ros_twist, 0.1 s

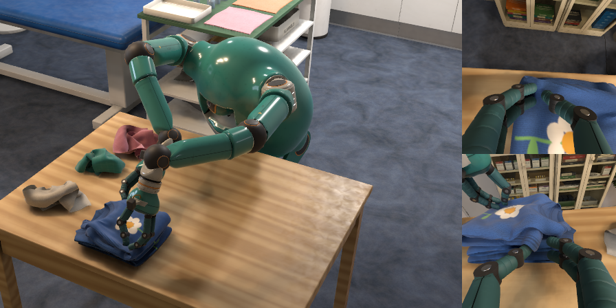R 674 175 833, 88 28 -39, 30 -95 -2, 22, tips 0 -20 145, 12 19 147, -12 19 147. L 804 333 851, 49 7 -87, 28 -96 8, 6, tips 0 12 146, 12 -11 146, -12 -11 146. Base. Camera 1564 1399 1978, -61 -57 -55, -70 72 2

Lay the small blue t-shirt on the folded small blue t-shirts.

right_twist: {linear: {x: 0.019, y: 0.001, z: -0.005}, angular: {x: -0.03, y: -0.08, z: 0.04}}
right_gripper: {position: 0.022}
right_thumb: {thumb_x: 0.000, thumb_y: 0.000, thumb_z: 0.000}
right_index: {index_x: 0.000, index_y: 0.000, index_z: 0.000}
right_middle: {middle_x: 0.000, middle_y: 0.000, middle_z: 0.000}
left_twist: {linear: {x: 0.000, y: 0.000, z: 0.000}, angular: {x: 0.00, y: 0.00, z: 0.00}}
left_gripper: {position: 0.007}
left_thumb: {thumb_x: 0.000, thumb_y: 0.000, thumb_z: 0.000}
left_index: {index_x: 0.000, index_y: 0.000, index_z: 0.000}
left_middle: {middle_x: 0.000, middle_y: 0.000, middle_z: 0.000}
cmd_vel: {linear: {x: 0.000, y: 0.000}, angular: {z: 0.00}}
